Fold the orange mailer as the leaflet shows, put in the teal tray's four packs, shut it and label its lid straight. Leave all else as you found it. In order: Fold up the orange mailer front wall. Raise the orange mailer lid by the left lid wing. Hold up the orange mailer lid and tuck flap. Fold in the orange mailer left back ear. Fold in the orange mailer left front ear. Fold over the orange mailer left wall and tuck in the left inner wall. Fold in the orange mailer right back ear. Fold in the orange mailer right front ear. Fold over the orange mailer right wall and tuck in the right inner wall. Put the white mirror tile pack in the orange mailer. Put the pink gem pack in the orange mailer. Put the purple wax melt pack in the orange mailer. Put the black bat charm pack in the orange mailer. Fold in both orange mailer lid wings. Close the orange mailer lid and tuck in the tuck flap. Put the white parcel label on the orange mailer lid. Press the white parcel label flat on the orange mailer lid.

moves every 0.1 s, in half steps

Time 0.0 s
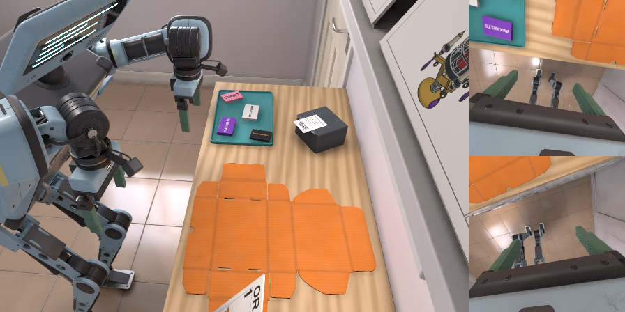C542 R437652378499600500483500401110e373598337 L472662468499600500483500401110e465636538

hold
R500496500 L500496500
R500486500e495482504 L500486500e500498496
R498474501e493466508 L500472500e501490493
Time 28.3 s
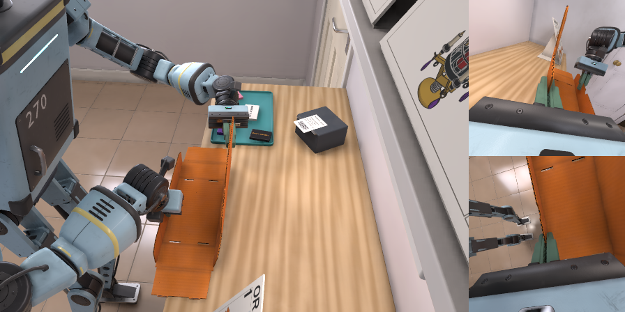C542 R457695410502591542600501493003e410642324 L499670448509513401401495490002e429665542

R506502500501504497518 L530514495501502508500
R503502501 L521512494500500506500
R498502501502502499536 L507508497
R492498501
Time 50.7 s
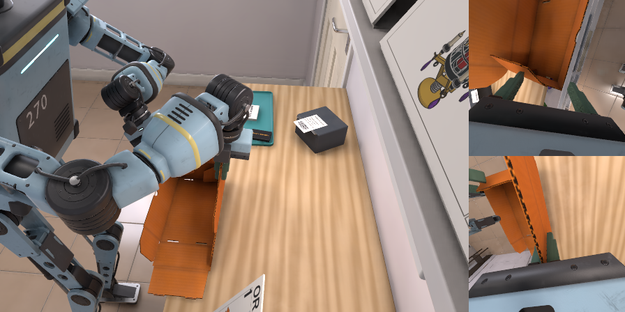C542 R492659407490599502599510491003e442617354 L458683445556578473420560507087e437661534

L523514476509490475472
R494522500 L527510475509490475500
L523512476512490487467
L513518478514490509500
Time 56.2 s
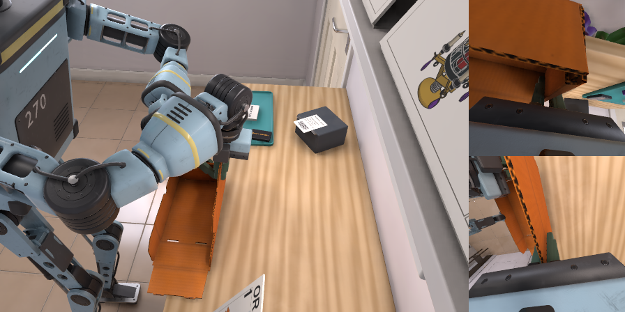C542 R492659407490600502599510491003e442617354 L489696447565575493510500599009e453638525

R496504500498498507525 L505502496
R496502500 L505500496
L503500497
R500498500
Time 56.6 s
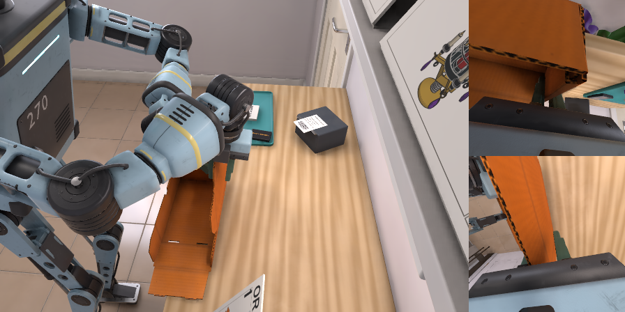C542 R491659407488599501599512492027e442617354 L489695446566575493511500599009e454638525

R500500500501500502527
R500502500501500502500
hold
hold
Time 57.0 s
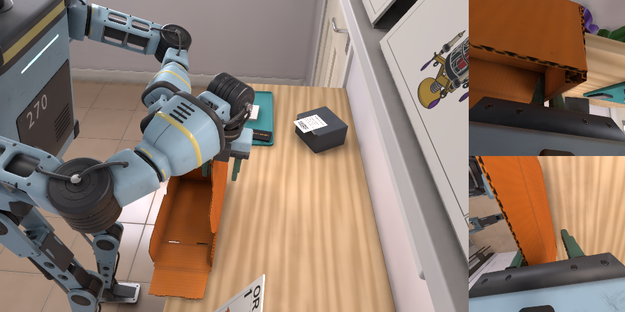C542 R491658407487599501599513492055e442617354 L489695446567574493510500599009e454638525

R500504500 L500504504
R501502497499500498500 L502504527
R502500495500500496500 L506504554
R503498492500500494503 L508504574500498500500
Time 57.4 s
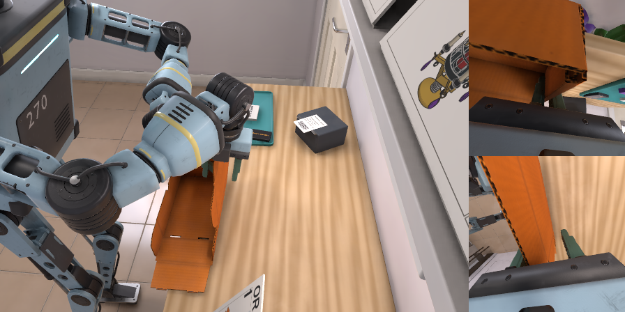C542 R492658407489599501599511492055e442616354 L490695452567574493510500599009e453637530

R505496490500500494497 L509504583
R505494490499500492500 L509504583500498500500
R505494490499500492493 L510504580
R505496490499500492500 L508504574
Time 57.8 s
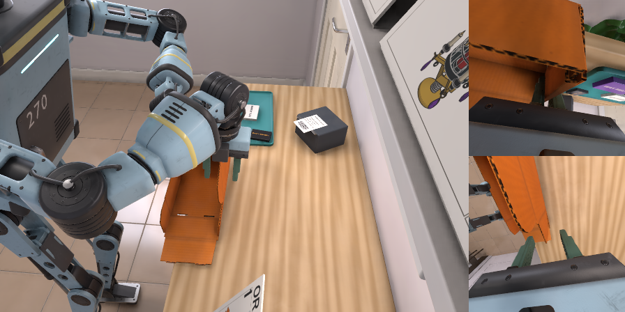C542 R493657404495600501600505492051e440616351 L492695470567574494509500600009e447634547

R505496490500500494500 L508504564500498500500
R503498492500500494500 L504506537
R503498492 L501508513
R502500495499500498500
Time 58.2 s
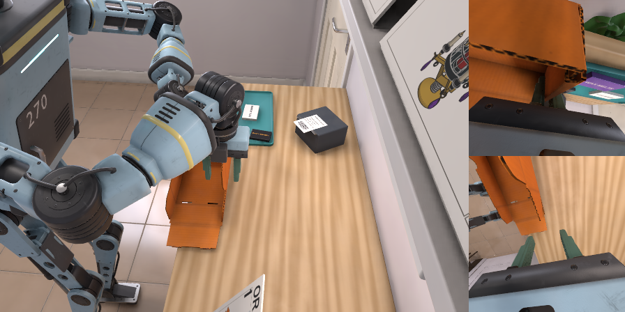C542 R493655403500600500600500492051e439615348 L493695479567574494508500600009e444632554

hold
hold
hold
hold
R509526494520502503486
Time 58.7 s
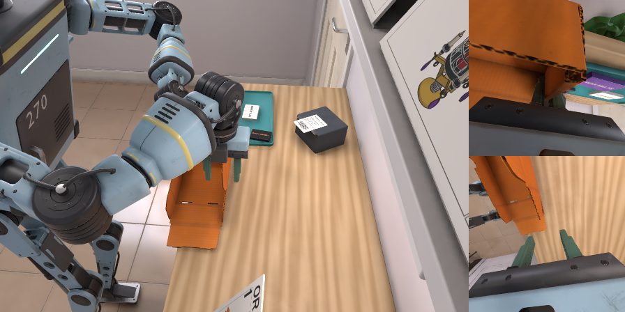C542 R493655402500600500600500492051e439615348 L493695479566575495508500600009e444632554

R515554490542504507468
R521576481556506510500 L500508500
R523580482564506509469
R524586484566506511500e468572485
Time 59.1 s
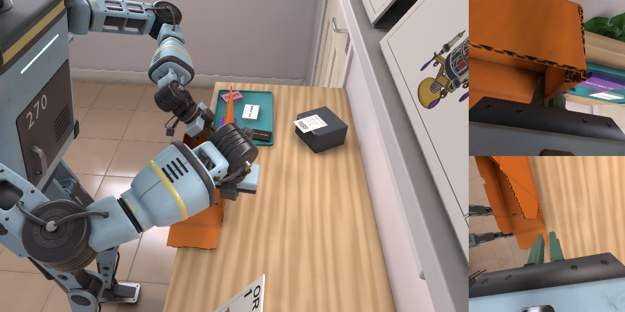C542 R497670400494592538599510490005e433629342 L493695479566575494508500600009e444632554

R520590492562506510500 Le503498497
R510586520539504506500
R497578546516502502500
R490564556
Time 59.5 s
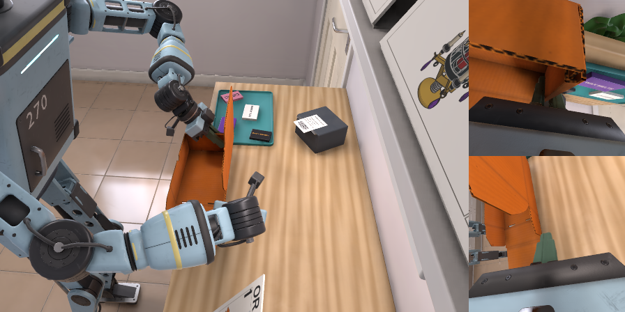C542 R499688404491575565598519492000e430642346 L493695479566575494508500600009e444631554

R486554546500504500500
R479534530498524501500
R472516515496544501500
R466504507494558500500
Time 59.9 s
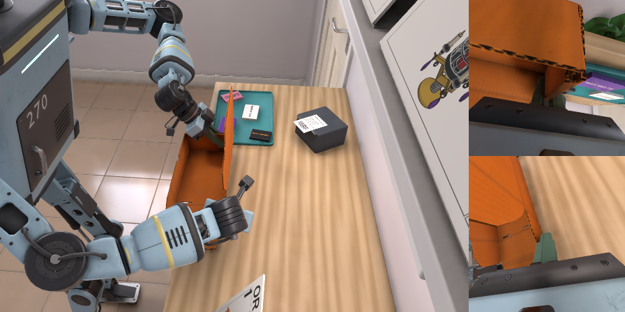C542 R495696411502577564595519475000e424648342 L493695479566575494508500600009e444631554

R466498507494562502500
R469496510494562502500
R473496513493562505500
R476498516492562507500
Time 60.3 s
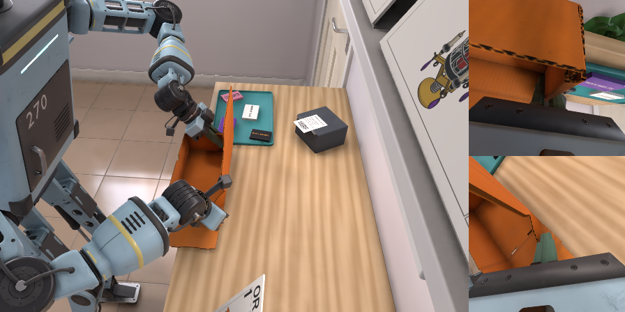C542 R488696412529581552573516433000e414650332 L493695479566575494509500600009e444631554

R479498517490562508500
R482500520491564510500
R485500521491568510500
R486500525490568513500
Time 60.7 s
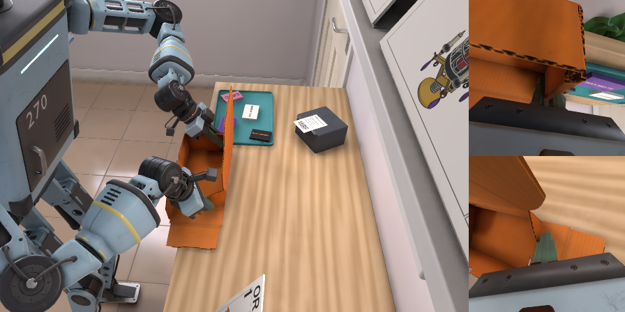C542 R484695416544586527532513406000e415655338 L493695479566575494508500600009e444631554

R488500530491566514500
R494502541494552513500
R503502552497532508500
R517504555498516505500
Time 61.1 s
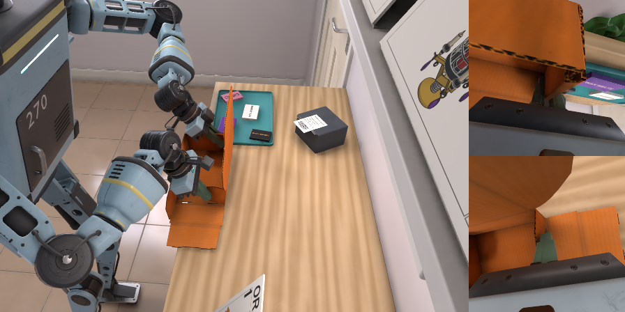C542 R483695423544590507495510401000e422660355 L493695479566575494508500600009e444631554

R533504552
R541504538
R537504524
R515496505
